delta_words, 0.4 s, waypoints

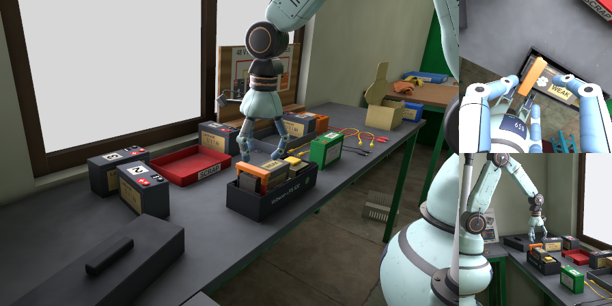R 76 280 722, -1 100 0, 66 1 75, 64, tips 0 -40 147, 35 20 147, -35 20 147. Base. Camera 438, 1 37 93, 100 -4 0

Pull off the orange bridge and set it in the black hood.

R left 2 down 21 tipaway 0 close 10t500506500i495497500m504497500 B500500500
